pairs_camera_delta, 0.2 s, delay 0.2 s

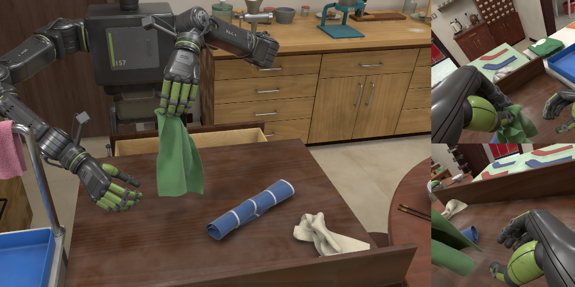R -192 111 936, 82 35 46, 24 52 -82, 31, tips 15 24 124, 21 70 125, 4 70 125, -13 70 121, -28 72 109. L -113 -77 874, -27 92 28, -6 -31 95, 0, tips 15 -36 126, 21 -51 126, 3 -50 127, -13 -47 122, -27 -49 109. Base. Camera 1496, 1 -84 -54

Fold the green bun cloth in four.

R: position x=+25 y=+7 z=+0 rotation rx=+1.1 ry=+2.0 rz=-0.2 grip=+1 thumb thumb_x=+0 thumb_y=-1 thumb_z=+0 index index_x=+0 index_y=+0 index_z=+0 middle middle_x=+0 middle_y=+0 middle_z=+0 ring ring_x=+0 ring_y=+0 ring_z=+0 little little_x=+0 little_y=+0 little_z=+0 | L: position x=+0 y=+0 z=+0 thumb thumb_x=+2 thumb_y=-17 thumb_z=-5 index index_x=-1 index_y=+7 index_z=-2 middle middle_x=+1 middle_y=+7 middle_z=-3 ring ring_x=+0 ring_y=+0 ring_z=+0 little little_x=+0 little_y=+0 little_z=+0 | base forward=+0 left=+0 turn_left=+0.0
